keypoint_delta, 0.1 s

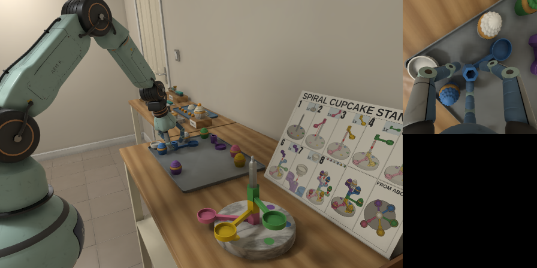R -150 431 1132, 19 95 27, 81 0 -58, 41, tips 0 -28 146, 25 14 146, -24 14 146. Base. Camera 1344, -3 33 94, 100 8 0

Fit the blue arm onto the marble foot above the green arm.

R500503500505499496494499504t500504500i497498500m504498500 B500500500
